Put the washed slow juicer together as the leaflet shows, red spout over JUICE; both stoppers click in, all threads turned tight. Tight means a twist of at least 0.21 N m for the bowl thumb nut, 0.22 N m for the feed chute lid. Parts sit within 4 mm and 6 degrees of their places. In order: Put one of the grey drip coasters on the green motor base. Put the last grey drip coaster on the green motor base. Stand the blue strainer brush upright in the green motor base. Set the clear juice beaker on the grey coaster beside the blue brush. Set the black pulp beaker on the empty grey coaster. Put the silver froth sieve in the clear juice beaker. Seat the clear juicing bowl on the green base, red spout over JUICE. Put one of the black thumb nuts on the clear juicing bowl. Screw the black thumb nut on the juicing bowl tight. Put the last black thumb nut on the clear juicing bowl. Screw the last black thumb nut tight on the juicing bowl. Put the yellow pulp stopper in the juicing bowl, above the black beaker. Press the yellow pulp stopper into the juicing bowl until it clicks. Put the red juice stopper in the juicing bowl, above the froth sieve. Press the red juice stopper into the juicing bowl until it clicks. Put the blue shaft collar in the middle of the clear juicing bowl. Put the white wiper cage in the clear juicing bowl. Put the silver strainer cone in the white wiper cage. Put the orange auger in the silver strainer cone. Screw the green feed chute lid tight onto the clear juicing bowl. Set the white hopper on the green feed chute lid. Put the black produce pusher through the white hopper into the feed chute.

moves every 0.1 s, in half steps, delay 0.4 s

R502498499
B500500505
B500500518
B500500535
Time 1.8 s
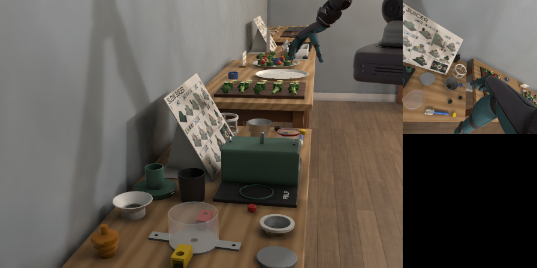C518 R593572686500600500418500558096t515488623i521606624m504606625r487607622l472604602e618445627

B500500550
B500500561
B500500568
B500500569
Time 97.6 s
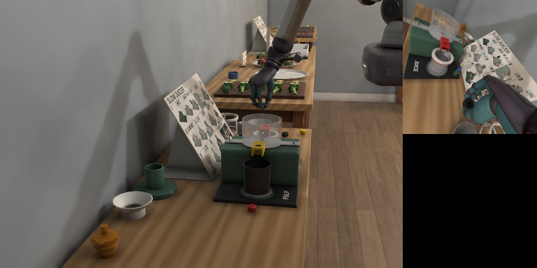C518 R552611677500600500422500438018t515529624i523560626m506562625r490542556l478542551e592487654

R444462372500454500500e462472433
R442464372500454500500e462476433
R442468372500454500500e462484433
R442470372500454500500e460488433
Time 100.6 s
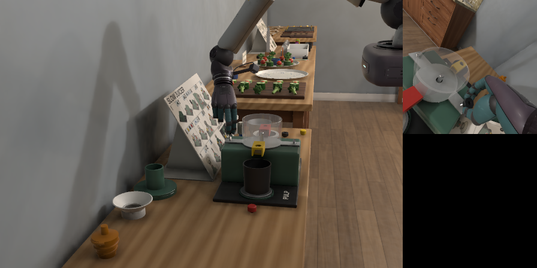C518 R519611605500600500502500400018t514529624i523559626m507563625r490543556l478542551e563488618

R502520500500506500500
R502518500500538500500
R500518498500574500500e521484531
R500516498502602500500t504530489i496486495e533472545
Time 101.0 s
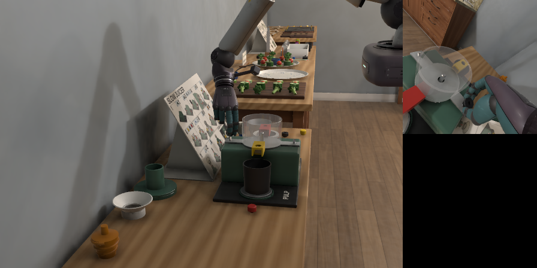C518 R519613605500600500502500400017t514528624i525559626m507563625r490543556l478542551e562489618

R498516500502612500500
R498514500502604500500
R498514502500590498500
R498514504500576500500
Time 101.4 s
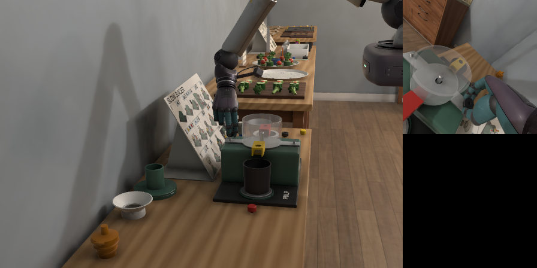C518 R519614605500600499486499401017t515527625i525557625m507561624r490543556l478542551e563488620

R502512504500562498500e551524592
Ri497486494m499488495e540520571
hold
hold
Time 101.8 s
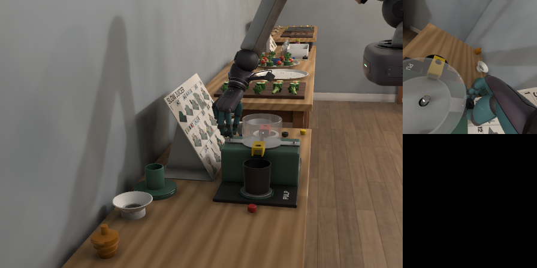C518 R519614604499600500435499424017t515527625i524557625m507561623r490543556l478542551e570483628

Rt502528490i496484494m498486494
hold
Rt502523492i497487495m499489495
Rt501509498i500495498m501496498
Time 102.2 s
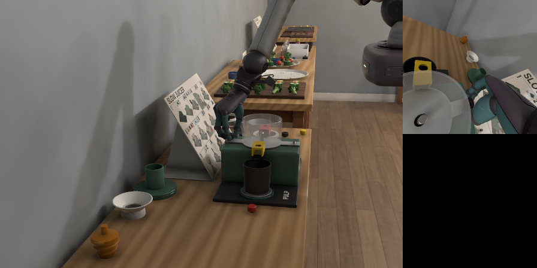C518 R518616604500600499417500443017t515528624i524558626m507562625r490543556l478542551e576486639

Rt500499500i501500500m502501500
Rt500497500i500503500m501503500
Rt500495499i500504499m500504500
Rt500486499i500519498m500515500r500499504l500499501
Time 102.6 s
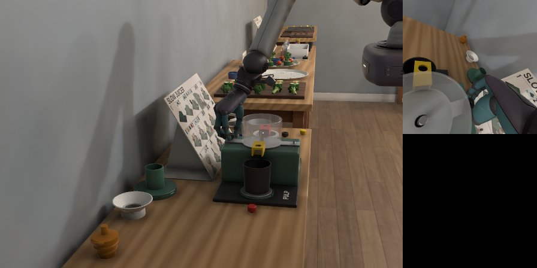C518 R519616604500600499417500444017t515528624i523559626m505562625r490543556l478542551e577486640

Rt500484500i500526498m500523500l501498505
Rt500488500i499521499m500514500r500497504l500499504
Rt500495500i499507500r500499505l500499503
Ri499498500m499498500r500499505l501498503
